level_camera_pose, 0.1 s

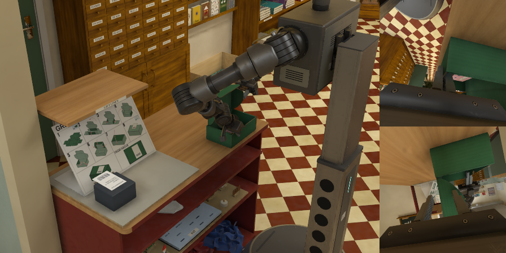R 225 1086 2186, -57 37 -73, 79 0 -61, 46. L 215 1154 1959, 39 77 51, -79 0 61, 3. Base. Camera 1213, 0 50 87, 100 0 0
R556771797443537427579500439046 L554788740539577551421500561003 B500500500

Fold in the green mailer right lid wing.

R561772802443537427579500439046 L554788740540576551421500562000
